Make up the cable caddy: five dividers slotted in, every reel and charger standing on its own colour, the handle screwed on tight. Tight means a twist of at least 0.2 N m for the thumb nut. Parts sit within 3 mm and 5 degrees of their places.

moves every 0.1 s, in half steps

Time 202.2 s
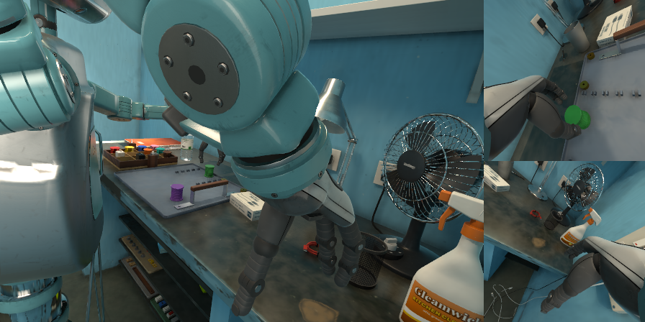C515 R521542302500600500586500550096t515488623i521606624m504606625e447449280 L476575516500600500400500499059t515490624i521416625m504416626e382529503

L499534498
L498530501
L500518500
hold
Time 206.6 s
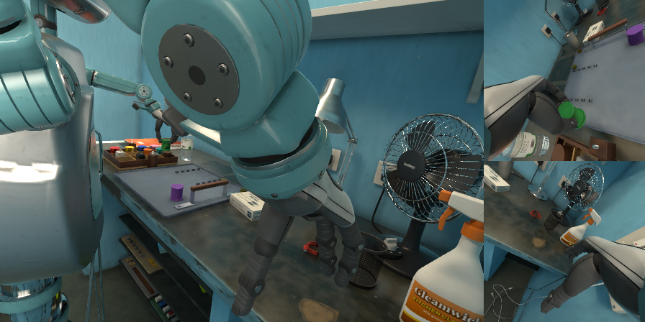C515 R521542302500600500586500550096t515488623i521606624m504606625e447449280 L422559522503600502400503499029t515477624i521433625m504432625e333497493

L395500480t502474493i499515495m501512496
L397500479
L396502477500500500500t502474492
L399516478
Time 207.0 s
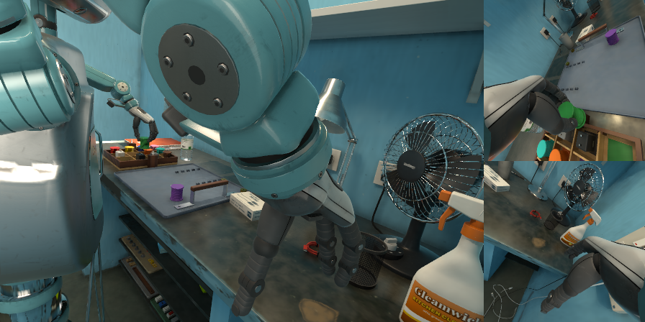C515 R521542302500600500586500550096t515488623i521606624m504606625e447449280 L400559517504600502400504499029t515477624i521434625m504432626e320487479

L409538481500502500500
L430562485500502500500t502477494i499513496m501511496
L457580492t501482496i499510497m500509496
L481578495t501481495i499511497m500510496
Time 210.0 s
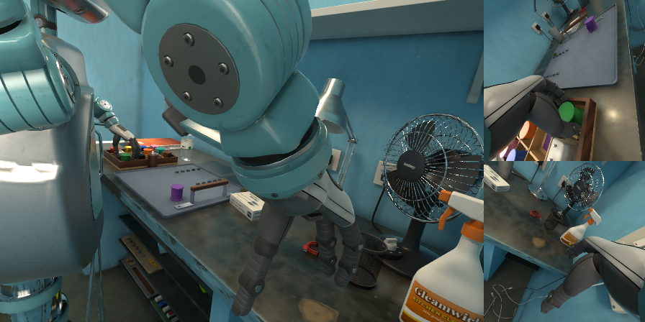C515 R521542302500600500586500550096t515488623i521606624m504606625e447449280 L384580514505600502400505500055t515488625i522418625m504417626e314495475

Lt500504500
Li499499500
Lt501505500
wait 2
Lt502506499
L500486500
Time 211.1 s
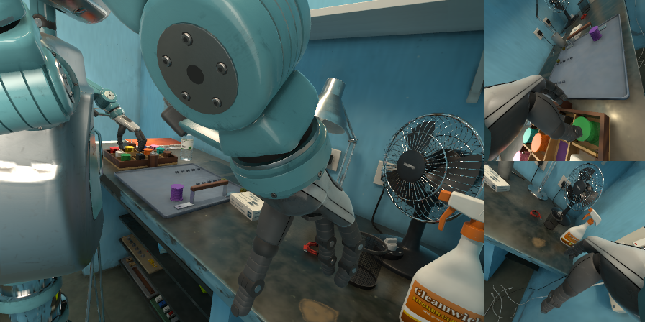C515 R521542301500600500586500550096t515488623i521606624m504606625e447449280 L392569513505600502400505504062t516493624i521416625m504416626e315491475

L601480491500520500500
L607494491500524500500
L609500490501526502500
L607500484499528503500
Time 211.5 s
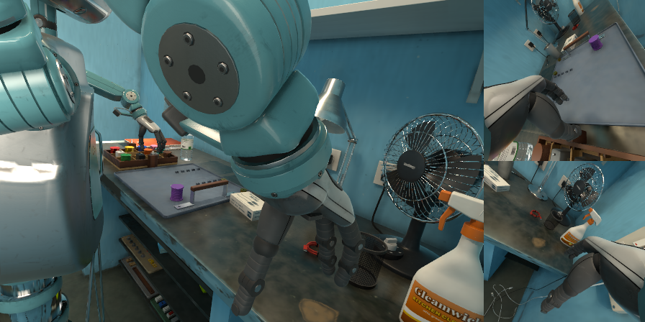C515 R521542302500600500586500550096t515488623i521606624m504606625e447449280 L414567511504600501402503522061t515492624i521416625m504415626e327496488

L606500478498530501500
L603500471500532500500
L597500458500534500500
L591498443501536502500
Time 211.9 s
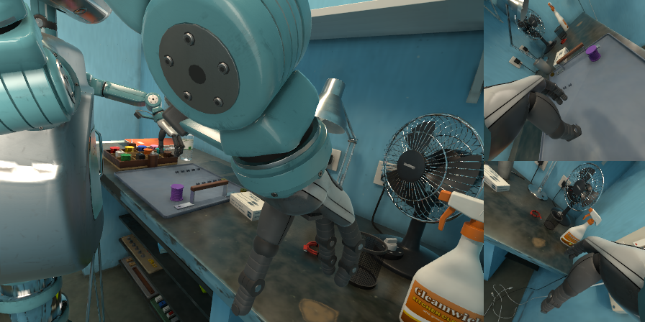C515 R521542302500600500586500550096t515488623i521606624m504606625e447449280 L436567503503600499410503544061t515492624i521416625m504415626e343508500

L580498428501536502500
L566500417500534500500
L552500408500534500500
L539500400500534500500
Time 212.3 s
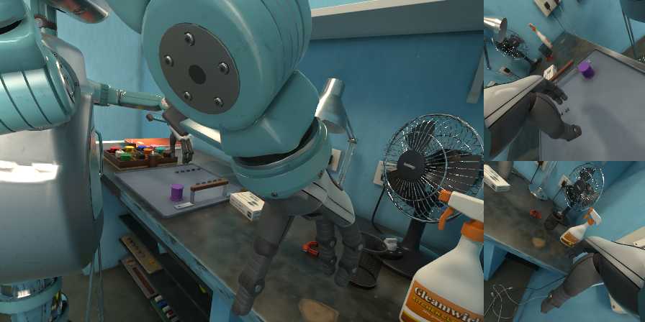C515 R521542302500600500586500550096t515488623i521606624m504606625e447449280 L449567485501600499425502566061t515492624i521416625m504415626e359518504

L531500395501532502500
L524500394501530502500e558518503
L520500395500528500500
L518504396500524500500
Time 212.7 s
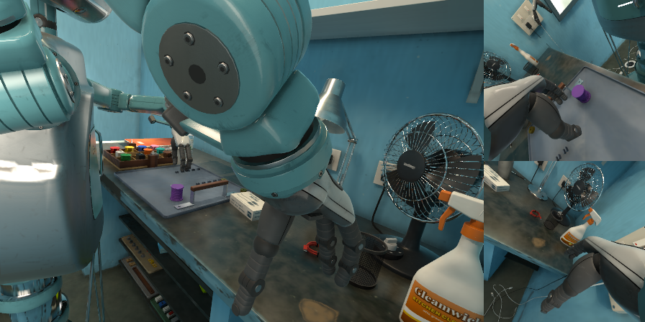C515 R521542302500600500586500550096t515488623i521606624m504606625e447448280 L454568463500600500441500581061t515492624i521416625m504415626e372522505

L519512398500522500500
L515524415500516500500
L510538443500510500500
L505536472
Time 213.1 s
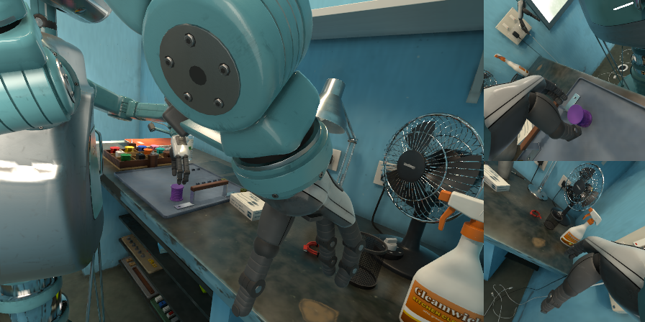C515 R521542302500600500586500550096t515488623i521606624m504606625e447448280 L457573447500600501450499586061t515491624i521416625m504415626e384528503

L500520491498502501500
hold
L500500500
hold
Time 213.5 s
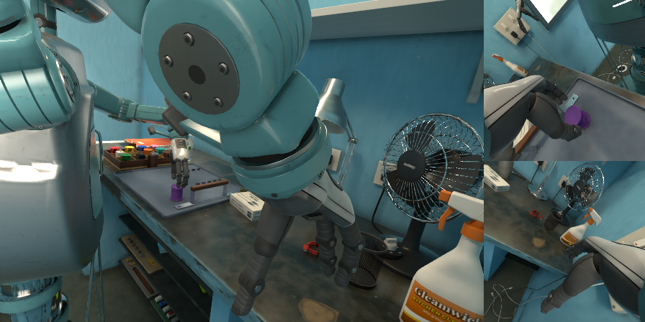C515 R521542302500600500586500550096t515488623i521606624m504606625e447448280 L457575447500600500450500587061t515491624i521416625m504415626e385530502

L500510500t500494500i500505500m500505499
L500526500
L501534502t500494500i500505500m500505500
L500528500t500496500i500505500m500505500
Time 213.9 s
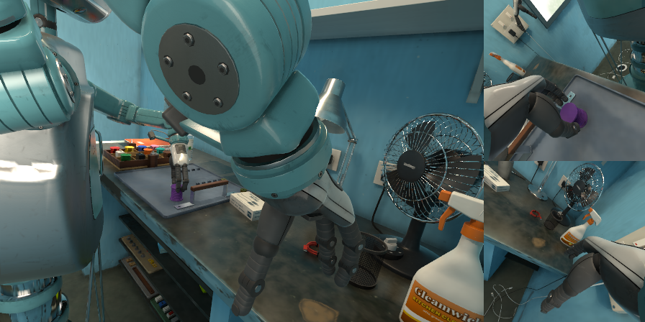C515 R521542302500600500586500550096t515488623i521606624m504606625e447448280 L457580447500600500450500587049t515485624i521422625m504421625e384531502

L500518500t500496500i500505500m500505500
Lt500496500i500505500m500505500
Lt500496500i500505500m500505500
Lt500497500i500505500m500505500
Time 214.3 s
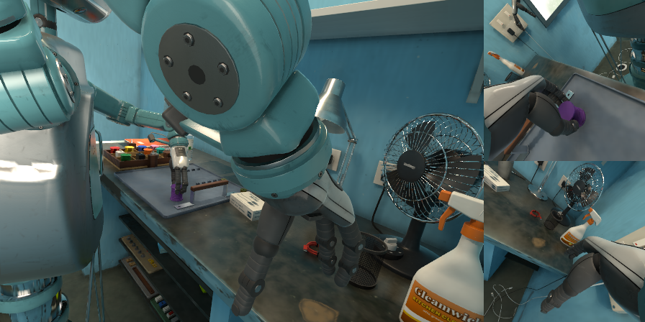C515 R521542302500600500586500550096t515488623i521606624m504606625e447448280 L457582447500600500450500587038t515481624i521428625m504428625e384532501

Lt500496500i500505500m500505500
Li500505500m500505500
Lt500501500i501500500m500505500
Lt500495499i500503499m500501499
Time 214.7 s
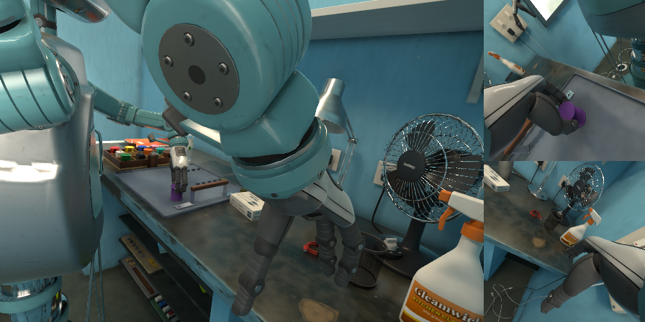C515 R521542302500600500586500550096t515488623i521606624m504606625e447448280 L457581447500600500450500587035t515481624i521431625m504432626e384532501

Lt501484497i500510497m500503498
Lt502475494i499515496m500506498
L498482501502498499500m500507498
L497454503i499515496m500508498
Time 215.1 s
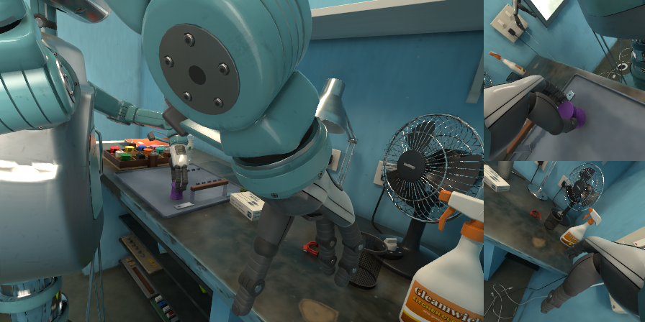C515 R521542302500600500586500550096t515488623i521606624m504606625e447449280 L457579447500600501449500586030t515477624i521432625m504432625e384532502

L487430516499494498500e482462514
L473420533499488498500e458450518
L456430554500482500500
L442456571498480501500t502475493i500516495m501509497
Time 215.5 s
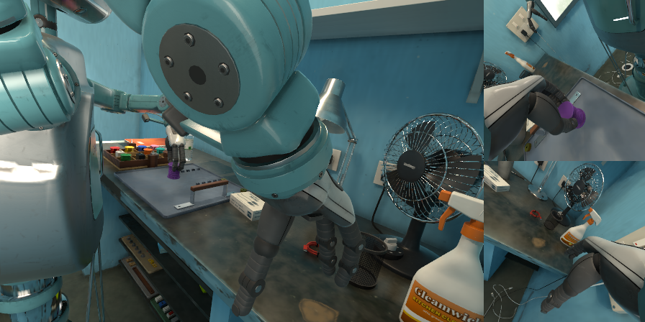C515 R521542302500600500586500550096t515488623i521606624m504606625e447449280 L450564456501600500441500581030t515477624i521433625m504432625e375523505

L433480581498476501500t502474493i500517495
L429494588500474500500
L429498588499472498500t502474492
L431500587499472498500
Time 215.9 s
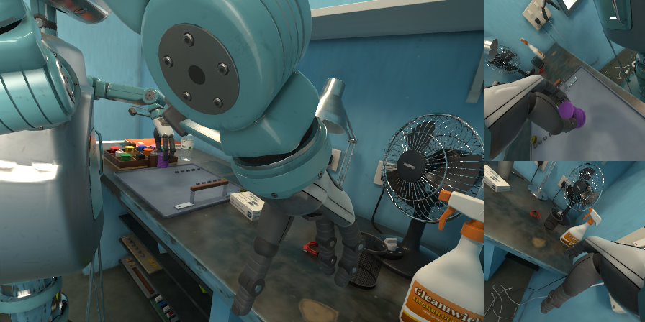C515 R521542302500600500586500550096t515488623i521606624m504606625e447449280 L435562474502600500426502568029t515477624i522433625m504432625e351512502

L431500587500470500500
L429500588500468500500
L429500588500468500500
L429500588500468500500e441458456
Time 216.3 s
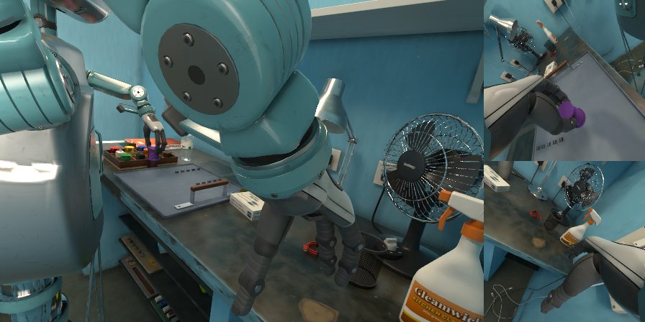C515 R521542302500600500586500550096t515488623i521606624m504606625e447449280 L420562492503600500413503549029t515477624i522433625m504432625e333499494

L429500588502468499500e449470457
L429500588502470499500
L431500587500470500500
L431502587500470500500t504475492m500510496
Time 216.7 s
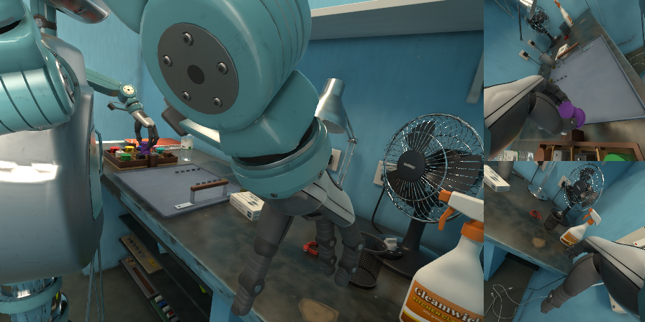C515 R521542302500600500586500550096t515488623i521606624m504606625e447449280 L405562511504600501404503528029t515477624i522433625m504432625e324494486

L431500587502472499500
L428500586502474499500
L430506585500476500500
L432514584500478500500
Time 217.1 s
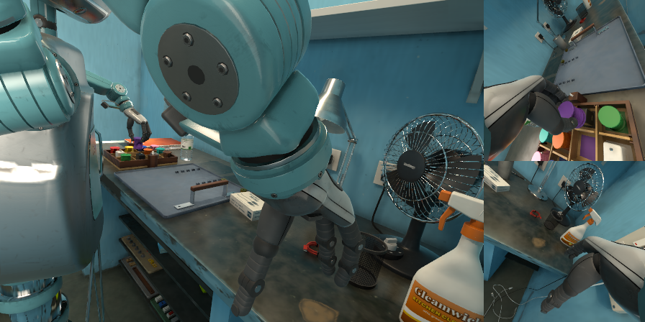C515 R521542302500600500586500550096t515488623i521606624m504606625e447449280 L390563529504600502401504509029t516477624i522433625m504432625e321494482

L446538567502480499500
L467570540503486501500
L486580517501492502500
L496566506
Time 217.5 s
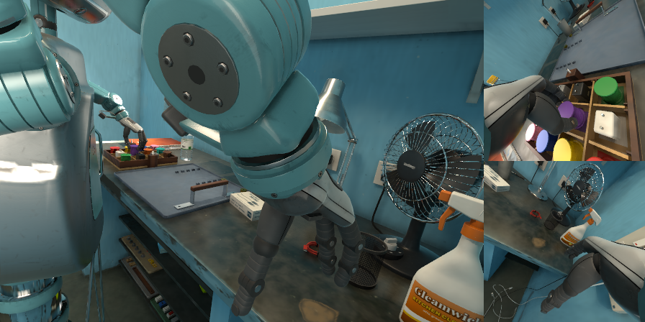C515 R521542302500600500586500550096t515488623i521606624m504606625e447449280 L383577537504600502400504500029t516477624i522433625m504432625e323499485

L500542500
L502518499t502478494i498515495m500509497
Lt502483496i498512497m500507498
L500500500
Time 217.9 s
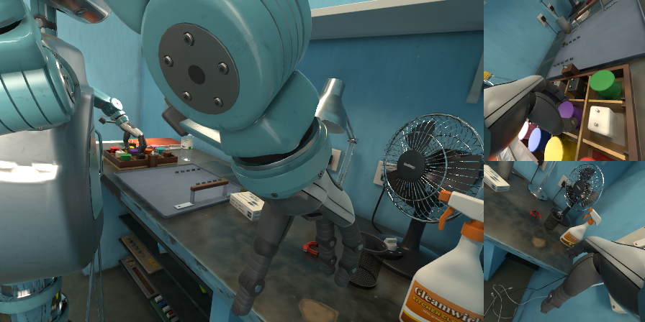C515 R521542302500600500586500550096t515488623i521606624m504606625e447449280 L384580537504600502400504500030t516477624i521433625m504432625e324500487

hold
Lt501491498i500506498m500503499
Lt500499500i501500500m500499500
Lt500501500i500499500
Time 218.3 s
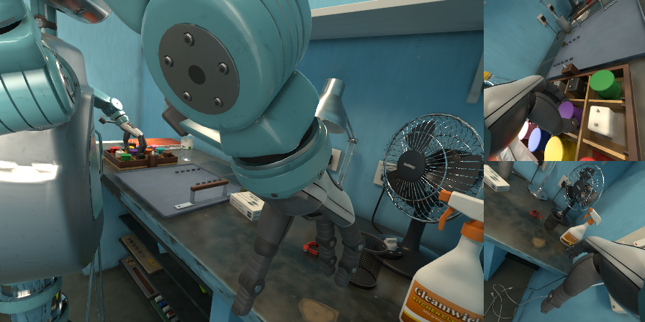C515 R521542302500600500586500550096t515488623i521606624m504606625e447449280 L384580537504600502400504500032t516479624i522432626m503431625e324500487

Lt500501500i500499500m500498500
Lt500501500i500498500m500498500
Lt500502500i500497500m500497500
Lt500508500i500491500m500492500
Lt499508500i499489500m500490500
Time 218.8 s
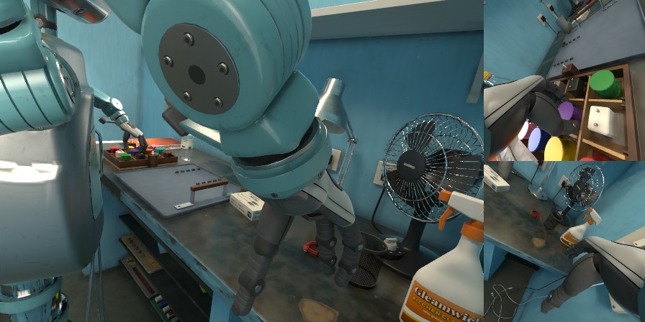C515 R521542302500600500586500550096t515488623i521606624m504606625e447449280 L384580537504600502400504500044t516484624i522426625m503424625e324500487

hold
Li500493500m501496500
hold
Li500499500
Lt500501500i500501500
Li500501500
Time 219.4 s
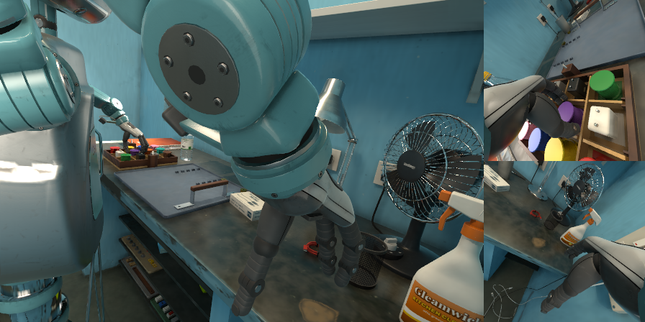C515 R521542302500600500586500550096t515488623i521606624m504606625e447449280 L384580537504600502400504500054t515487624i521418625m504418625e324500487

L502484499
L506456498
L524438490
L557438480500504500500
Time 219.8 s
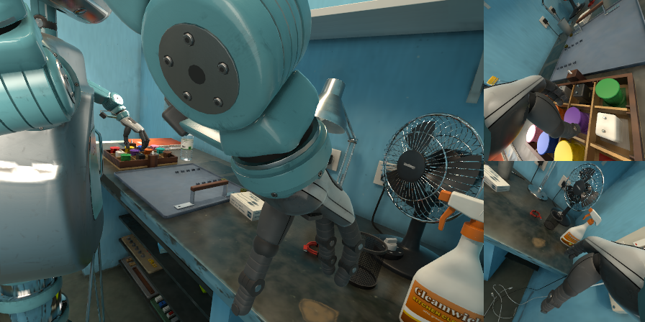C515 R521542302500600500586500550096t515488623i521606624m504606625e447449280 L386573536504600503400504500054t515488624i521419625m504418625e323498485

L585456470500510500500
L600480465500514500500
L606496463500516500500
L608500462498518501500
